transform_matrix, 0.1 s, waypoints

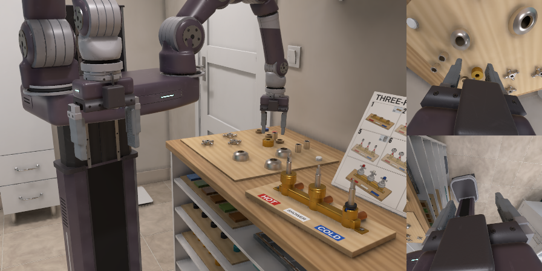R 358 -205 260, 0 0 -100, 0 -100 0, 94. L 94 562 88, 1 -1 -100, -82 -57 0, 57. Base. Camera 1013 -526 491, -74 61 -29, 64 77 -1
right matrix: 1.000 0.000 -0.002 0.358 0.000 -1.000 -0.001 -0.205 -0.002 0.001 -1.000 0.260; gripper: 0.094
left matrix: 0.569 -0.822 0.006 0.094 -0.822 -0.569 -0.015 0.562 0.016 0.003 -1.000 0.088; gripper: 0.057
base: 0.000 0.000 0.000

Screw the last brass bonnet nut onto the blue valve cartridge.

right matrix: 1.000 0.000 -0.001 0.357 0.000 -1.000 -0.001 -0.206 -0.001 0.001 -1.000 0.261
left matrix: 0.665 -0.747 0.000 0.060 -0.747 -0.665 -0.011 0.587 0.008 0.007 -1.000 0.077
base: 0.001 0.000 0.000
